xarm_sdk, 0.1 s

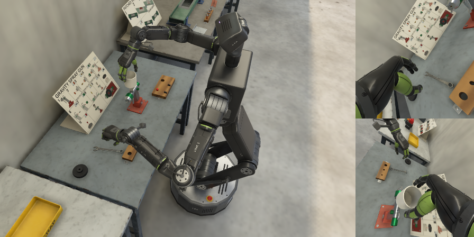R 538 14 1076, -1 -1 -100, 34 94 -1, 83, tips 15 -2 124, 24 95 126, 6 95 126, -10 40 65, -22 39 59. L 506 348 922, 29 5 -96, -87 43 -24, 42, tips 15 -19 125, 24 -76 126, 6 -76 126, -10 -40 66, -21 -39 60. Base. Camera 19 1005 2042, 14 -62 -77, -95 -29 6
right.set_servo_cartesian([537.5, 14.0, 1075.6, -179.5, -0.3, 160.2])
right.set_gripper_position(733)
right.move_thumb(14.6, -2.4, 124.4)
right.move_index(23.9, 95.3, 125.6)
right.move_middle(6.4, 95.5, 125.6)
right.move_ring(-9.5, 40.3, 65.2)
right.move_little(-21.7, 39.5, 58.7)
left.set_servo_cartesian([505.9, 347.9, 922.5, -165.9, 9.9, -113.7])
left.set_gripper_position(374)
left.move_thumb(15.1, -18.7, 124.6)
left.move_index(24.0, -75.8, 125.5)
left.move_middle(6.4, -76.1, 125.6)
left.move_ring(-10.2, -39.9, 66.0)
left.move_little(-21.2, -38.9, 59.5)
base.move(0.0, 0.0, 0.0)

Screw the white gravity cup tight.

right.set_servo_cartesian([534.1, 4.8, 1086.4, -179.9, 0.7, 159.2])
right.set_gripper_position(736)
right.move_thumb(14.7, -2.5, 124.4)
right.move_index(23.9, 96.1, 125.6)
right.move_middle(6.5, 95.8, 125.6)
right.move_ring(-9.5, 40.5, 65.9)
right.move_little(-21.0, 38.8, 60.0)
left.set_servo_cartesian([516.3, 372.5, 911.7, -167.6, 8.4, -108.4])
left.set_gripper_position(468)
left.move_thumb(15.1, -10.7, 124.6)
left.move_index(24.0, -82.8, 125.5)
left.move_middle(6.4, -83.1, 125.6)
left.move_ring(-10.2, -39.9, 65.5)
left.move_little(-20.8, -38.9, 59.6)
